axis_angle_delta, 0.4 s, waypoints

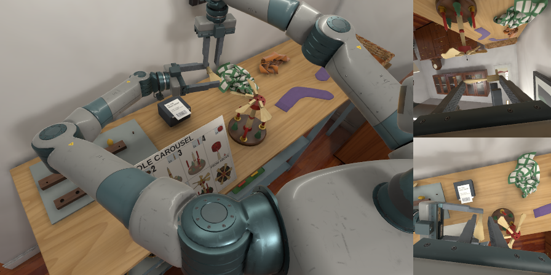R 724 106 353, 0 -1 -100, 17 -99 1, 34. L 687 110 323, 18 -98 -4, 98 18 0, 99. Base. Camera -1 299 885, 57 -17 -80, -18 -98 9

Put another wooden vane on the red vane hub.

right position: -0.1 0.0 -3.0; rotation: -0.23 0.27 0.93 0.1
left position: 0.0 0.0 0.0; gripper: 9.5
base: 0.0 0.0 0.0
